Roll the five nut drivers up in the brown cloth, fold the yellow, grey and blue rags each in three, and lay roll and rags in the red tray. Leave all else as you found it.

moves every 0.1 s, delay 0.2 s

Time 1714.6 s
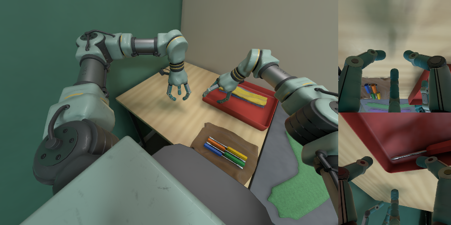C550 R556601367465590525479519404089t500447647i546526647m454527647e578547281 L510596357513599495509504600039t500528647i524486647m476486646e432538354

hold
hold
hold
hold
hold
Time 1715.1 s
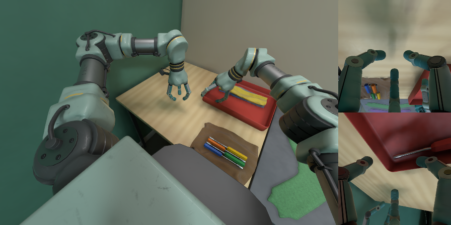C550 R555601367466591524480518404089t500447647i546526647m454527647e576547282 L510596357513599495509504600039t500528647i524486647m476486646e433538354

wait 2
R500501496
R500503496501501500500
R501505495
R501505495502500501500
R501505496
R500505496502500501500
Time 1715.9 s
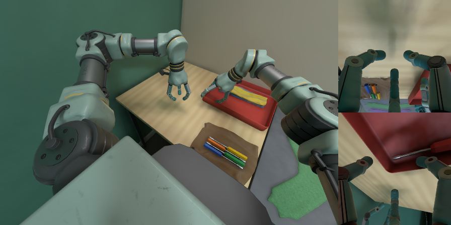C550 R555602367466590525479519404089t500447647i546526647m454527647e578548281 L510596357513599495509504600039t500528647i524486647m476486646e433538354

R500504497502501500500
R501503497502501500500
R501503497502500500500
R500503498503500500500
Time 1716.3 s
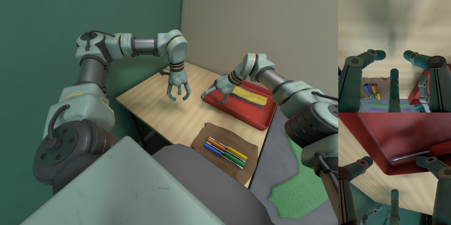C550 R555604367465590527479521404089t500447647i546526647m454527647e581550280 L510596357513599495509504600039t500528647i524486647m476486646e432538354

R501503498
R502502499502501499500
R503500500502501499500
R503501500503501499500
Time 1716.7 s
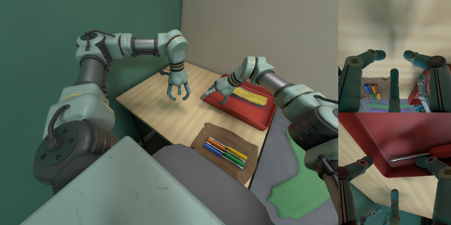C550 R555606367465589530479523405089t500447647i545526647m454527647e583551278 L510596357513599495509504600039t500528647i524486647m476486646e432538354

R504500501503500499500
R504499501504500499500i502500500
R504497502504501499500i501500500
R504498502
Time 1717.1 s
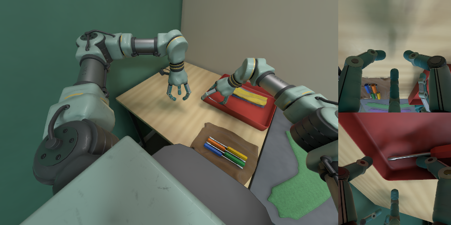C550 R556606368467589533478526406089t500447647i545526647m454527647e584552278 L510596357513599495509504600039t500528647i524486647m476486646e433538354

R504498502503501499500
R504498502503501499500
R504498501503500499500
R504498501503500500500
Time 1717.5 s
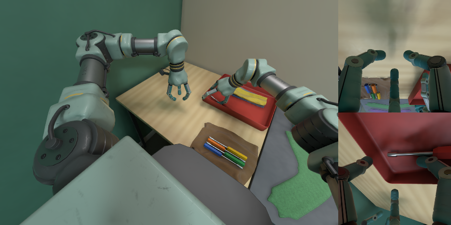C550 R558606369468588536477530407090t500447647i546526647m454527647e585552277 L510596357513599495509504600039t500528647i524486647m476486646e432538354

R503498500502500500500
hold
hold
hold
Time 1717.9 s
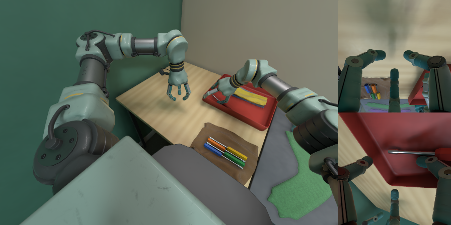C550 R559606370469587539477533408090t500447647i546526647m454527647e586552277 L510596357513599495509504600039t500528647i524486647m476486646e432538354

hold
hold
R499499498
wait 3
R500498496
R499498494499500501500
R499497492498500501500
R499497491498499501500
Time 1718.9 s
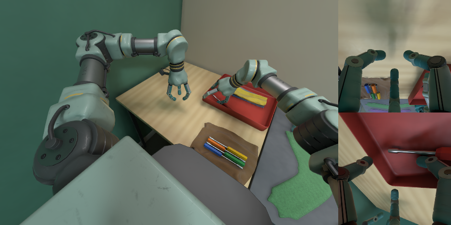C550 R559606370469587539477533408090t500447647i546526647m454527647e586552277 L510596357513599495509504600039t500528647i524486647m476486646e432538354

R499497490498499501500
R499498490498499501500
R499497490498500501500
R500497491498500501500
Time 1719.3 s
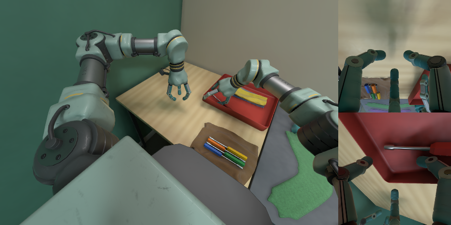C550 R559606368468587537477531407090t500447647i546526647m454527647e588552276 L510596357513599495509504600039t500528647i524486647m476486646e432538354

R502498491498499501500
R504499491498499501500
R505499490498499501500
R506499490498500501500
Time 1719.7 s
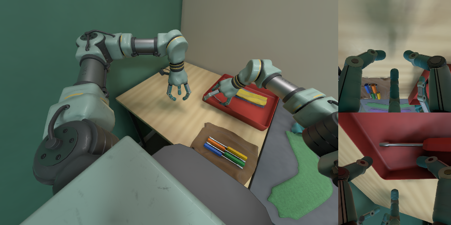C550 R559605365466588534478528407090t500447647i546526647m454527647e589551275 L510596357513599495509504600039t500528647i524486647m476486646e432538354

R506498491
R506499491499500500500
R506499492
R507499492
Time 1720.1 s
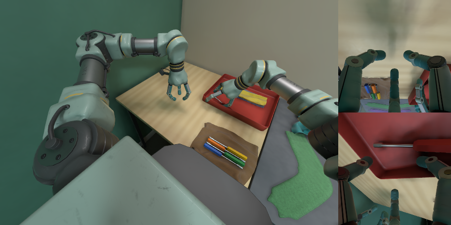C550 R561606362465588532478526406090t500447647i546526647m454527647e592551273 L510596357513599495509504600039t500528647i524486647m476486646e432538354

R507498492
R507498492
R507499492
R507499494
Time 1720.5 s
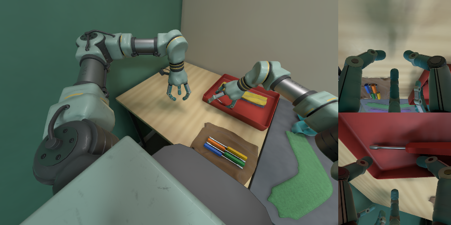C550 R563606360466588532478525406090t500447647i546526647m454527647e595551271 L510596357513599495509504600039t500528647i524486647m476486646e432538354

R505499496
R505499498
R505499499
R505500500
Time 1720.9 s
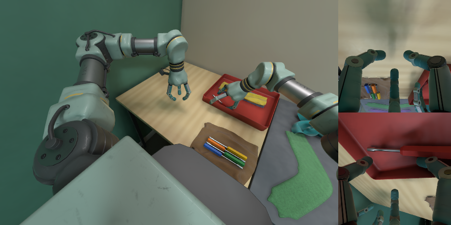C550 R566606359466588532478525406090t500447647i546526647m454527647e597551270 L510596357513599495509504600039t500528647i524486647m476486646e432538354

R504500500
R504499501
R504498502501501500500
R505498503
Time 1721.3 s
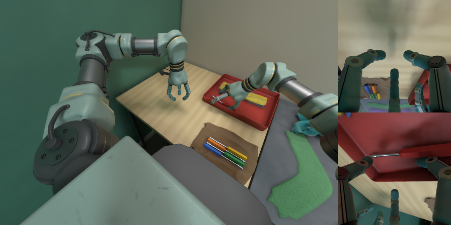C550 R567606359466588532478525406090t500447647i546526647m454527647e596551270 L510596357513599495509504600039t500528647i524486647m476486646e432538354

R505498503502501500500
R505498503502501500500
R506498503503502500500
R506498503
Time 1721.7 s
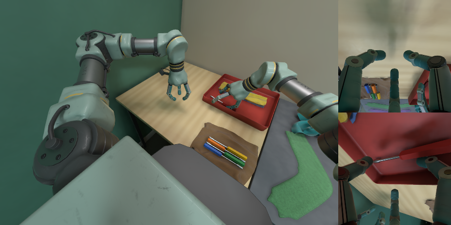C550 R569606361466588533477526406090t500447647i546526647m454527647e596552270 L510596357513599495509504600039t500528647i524486647m476486646e432538354

R506498503502502499500
R505498503502502499500
R504498502
R504499501502501500500
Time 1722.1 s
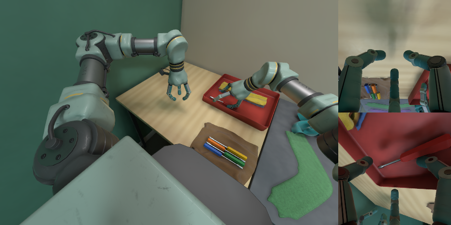C550 R571606363467587536475529408090t500447647i546526647m454527647e596552270 L510596357513599495509504600039t500528647i524486647m476486646e432538354

hold
R501499499
hold
hold
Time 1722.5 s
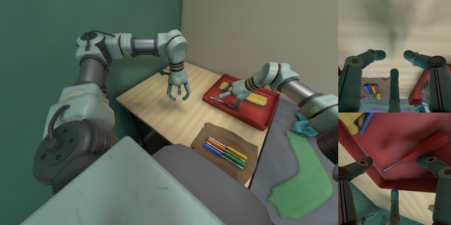C550 R573606364468587538474531408090t500447647i546526647m454527647e596552270 L510596357513599495509504600039t500528647i524486647m476486646e432538354

R500496498t500504500i496498500m503498500
R500494497t500512500i490494500m510494500
R500491497i490494500
R499491496t500512500i490494500m510494500
R499490496t500512500i489494500m510494500
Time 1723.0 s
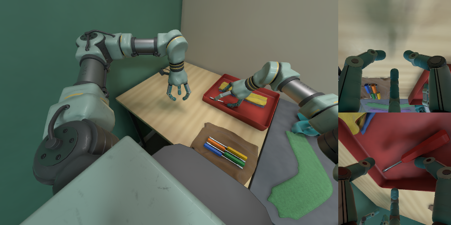C550 R573605364468587538474531408077t500454647i540523647m459524647e596552270 L510596357513599495509504600039t500528647i524486647m476486646e432538354

R500491496500501499500t500513500i489494500m511494500
R501492495499502498500t500513500i489494500m511494500
R502493494499504496500t500506500i495497500m506496500
R503495493498505494500t500504500i495497500m505497500
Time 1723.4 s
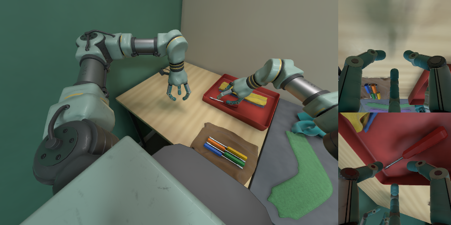C550 R573602363468587538473531409048t500469647i528516647m471517647e597550270 L510596357513599495509504600039t500528647i524486647m476486646e432538354

R504497493498507493500t500503499i497498499m503498499
R504499493497507492500t500508498i492495497m508495497
R504500493497508492500t500501500i498499500m502499500
R504500493497508491500
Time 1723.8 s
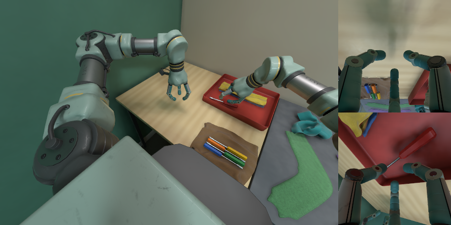C550 R574601361477590538469530410035t500476647i522513646m477513647e598547269 L510596357513599495509504600039t500528647i524486647m476486646e432538354

R504501493497508491500
R503501494497507492500
R503501495497507492500
R503502495497507492500
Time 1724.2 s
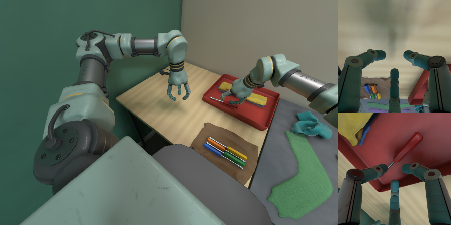C550 R576602359491593536464531412032t500476647i521512647m479512647e598543269 L510596357513599495509504600039t500528647i524486647m476486646e432538354

R504502496497507492500
R504503496498507492500
R504503496498506492500
R504503496498506493500
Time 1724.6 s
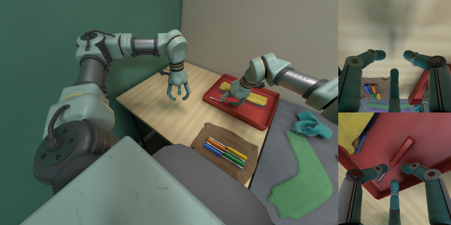C550 R578603358503594533459531414032t500476647i521512647m479512647e595540270 L510596357513599495509504600039t500528647i524486647m476486646e432538354

R503502497498505494500
R502503498498504495500
R502504499
R501504499
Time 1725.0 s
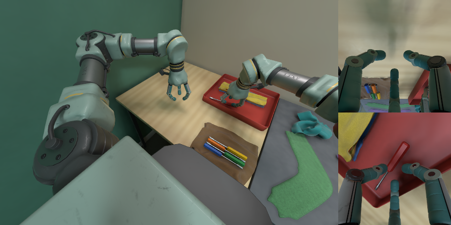C550 R579605357513595530456532416032t500476647i521512647m479512647e592539272 L510596357513599495509504600039t500528647i524486647m476486646e432538354

R501503499
hold
R500500499
hold
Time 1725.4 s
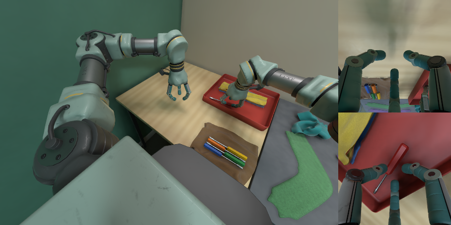C550 R580606358515595529455532417032t500476647i521512647m479512647e591539273 L510596357513599495509504600039t500528647i524486647m476486646e432538354

hold
hold
R501500499
R502503499500501500500
R503506500
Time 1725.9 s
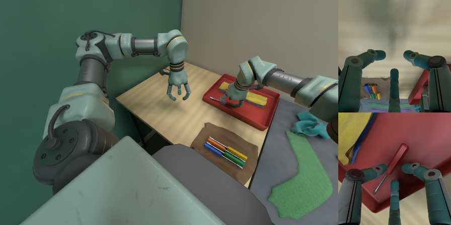C550 R580607358515595529456532417032t500476647i521512647m479512647e590539274 L510596357513599495509504600039t500528647i524486647m476486646e432538354

R503507500
R502507501
R502507501
R501506501
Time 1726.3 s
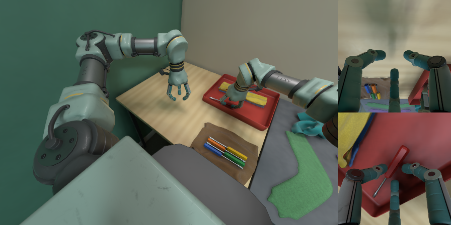C550 R581609358516595528455532417032t500476647i521512647m479512647e590541274 L510596357513599495509504600039t500528647i524486647m476486646e432538354

R501504500
R500502499
hold
hold
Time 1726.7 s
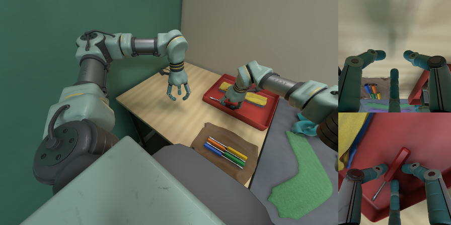C550 R581611359516595528455532417032t500476647i521512647m479512647e589543275 L510596357513599495509504600039t500528647i524486647m476486646e432538354

L500499499
Ri501501500m499501500
Rt500505500i497498500m503498500
Ri496498500m504498500
Rt500506499
Rt500506499i496498500m504498500
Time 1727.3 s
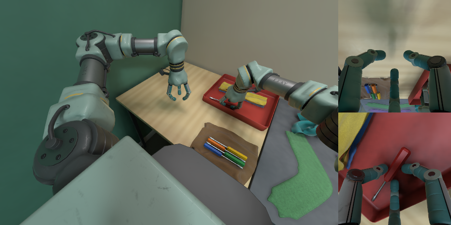C550 R581612359516595528455532417028t500478647i520511646m480511646e589543275 L510596357513599495509504600039t500528647i524486647m476486646e432538354

Rt500500499i496498500m504498500
Ri496498500m504498500
Ri495497500m505497500
Ri495497500m505497500
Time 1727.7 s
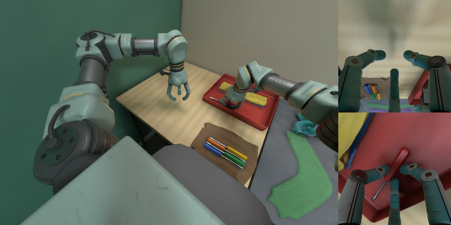C550 R581612359516595528455532417022t500480647i516510647m484510647e589543275 L510596357513599495509504600039t500528647i524486647m476486646e432538354

Rt500500501i495497500m505497500
Ri495497500m505497500
Rt500501500i495497500m505497500
Ri494497499m506497499
